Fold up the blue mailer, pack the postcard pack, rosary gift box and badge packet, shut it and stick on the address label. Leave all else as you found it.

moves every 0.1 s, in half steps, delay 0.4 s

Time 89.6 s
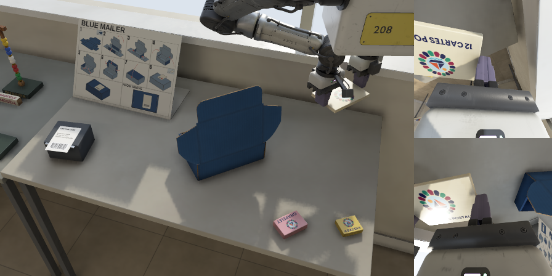C543 R584704499499600499415499447000e507637519 L619704521501600501585499552000e698646506

B482443507
B481439508
B480438508
B479439508
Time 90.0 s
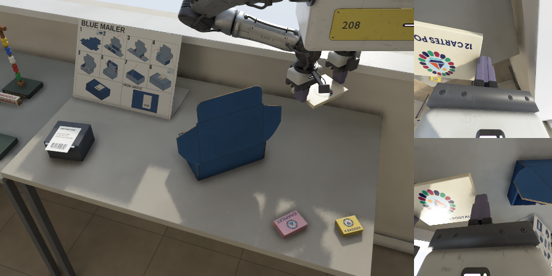C543 R565704506499600499416499446000e488637524 L599704528501600501584499554000e679646514

B480442507
B481445507
B482450506
B485458505
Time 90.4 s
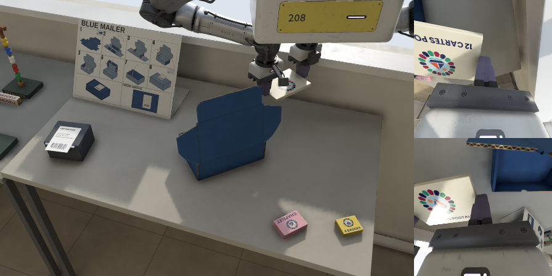C543 R536704515499600499417499444000e460637531 L570704538501600501583499556000e650646525

B488466504
B491476503
B494486502
hold
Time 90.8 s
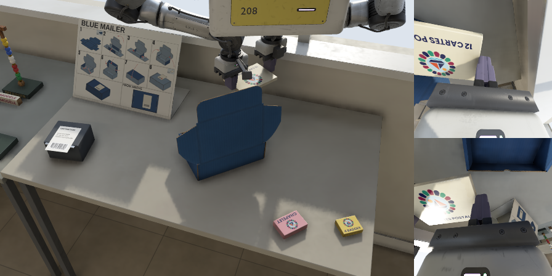C543 R513704523499600499418499443000e436637537 L546704547501600501582499557000e627646535

hold
hold
hold
hold
